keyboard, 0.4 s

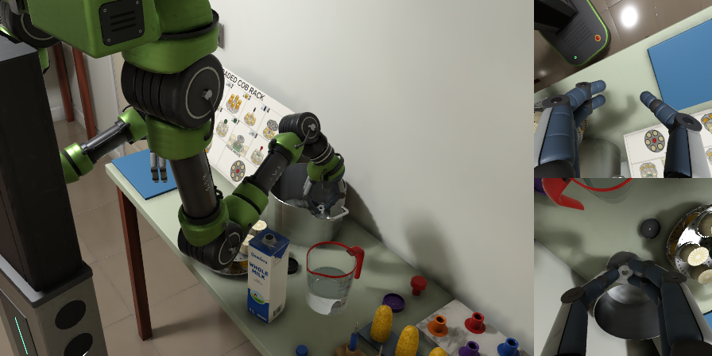R 167 863 1124, 1 100 0, -100 1 -2, 11, tips 0 -14 145, 12 16 147, -12 13 146. L -272 897 1309, 0 100 0, -11 0 99, 48, tips 0 33 145, 12 -32 146, -12 -32 147. Base. Camera 1902, 2 57 82, 100 -3 0

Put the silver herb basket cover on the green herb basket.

R> a84 r21 w25 x11
